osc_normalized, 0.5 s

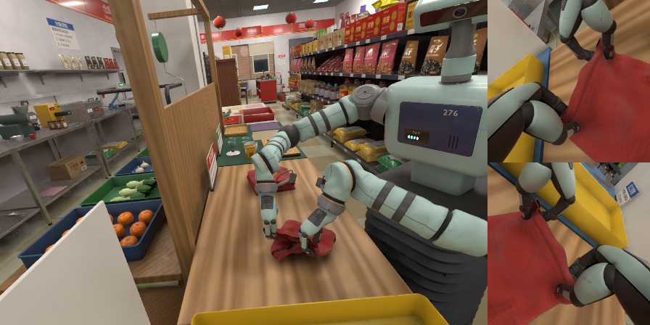R 559 -135 889, -11 -7 -99, 63 77 -12, 1, tips 14 34 103, 16 48 105, 4 48 104. L 506 -33 889, -11 -5 -99, -99 -1 11, 1, tips 11 -34 102, 14 -48 105, 3 -47 104. Base. Camera 842 330 1333, -39 -84 -37, -89 45 -10

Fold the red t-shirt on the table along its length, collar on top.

[-0.050, -0.028, 0.126, 0.023, -0.047, -0.014, 1.00, 0.000, 0.000, 0.000, -0.002, -0.006, 0.001, 0.000, -0.006, -0.001, -0.045, -0.027, 0.126, 0.024, -0.049, 0.001, 1.00, 0.000, 0.000, 0.000, 0.000, 0.000, 0.000, 0.000, 0.000, 0.000, 0.000, 0.000, 0.000]
